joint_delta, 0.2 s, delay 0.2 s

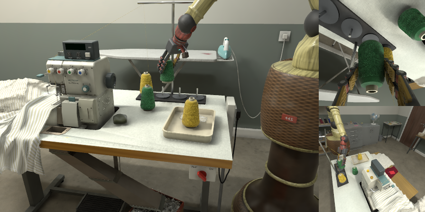R joints 52 13 46 84 -65 29 107, 340 -590 948, -11 -57 -82, 98 -22 1, 60. Torso joints 246. Base. Camera 1246 295 1246, -64 -67 -38, -72 70 -1

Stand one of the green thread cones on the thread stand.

R522431580536440506599490 B500500500
